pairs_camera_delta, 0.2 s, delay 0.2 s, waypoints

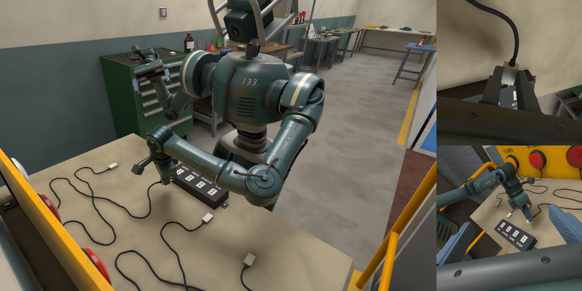R -239 -217 864, 27 75 -61, -95 31 -4, 110. L -183 113 814, -11 63 77, -50 -70 51, 21. Base. Camera 611, 4 -85 -53

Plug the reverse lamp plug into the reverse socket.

R: position x=+0 y=+0 z=+0 | L: position x=+23 y=-3 z=-8 rotation rx=-2.7 ry=+1.5 rz=+17.0 grip=-21 | base forward=-1 left=+0 turn_left=+0.0
